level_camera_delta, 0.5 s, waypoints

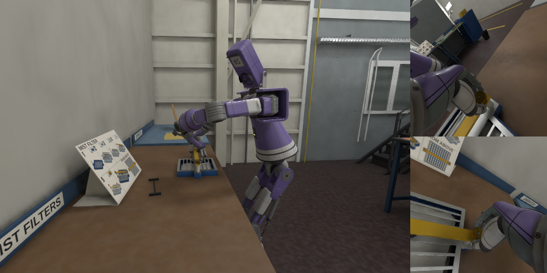R -67 360 1386, 0 100 0, -96 0 28, 29, tips 16 25 124, 24 68 125, 5 68 126, -10 43 56. L -44 358 1118, 0 100 0, -92 0 39, 29, tips 13 -23 125, 24 -67 126, 6 -68 126, -10 -43 56. Base. Camera 465, 0 19 98, 100 0 0

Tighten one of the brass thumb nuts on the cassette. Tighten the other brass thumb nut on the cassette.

R500500501500388499514t499493500i500507500m501508499r500497509 L501500499499388500513t500506500i499492500m500491499r500502509 B500500500
